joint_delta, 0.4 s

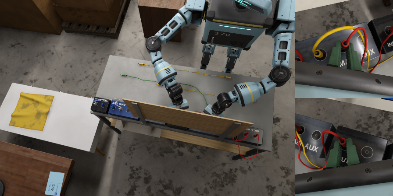R joints 96 41 -96 84 69 -36 21, 653 -185 93, 57 35 -74, 52 -85 0, 13. L joints 99 9 -102 69 56 -43 49, 650 -37 86, 57 -32 -75, -49 -87 1, 12. Torso joints 476. Base. Camera 1021 -155 1441, -31 -20 -93, -26 96 -11

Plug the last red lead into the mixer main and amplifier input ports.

R489492498482506505488487 L489492498480505505487488 T498 B500500500
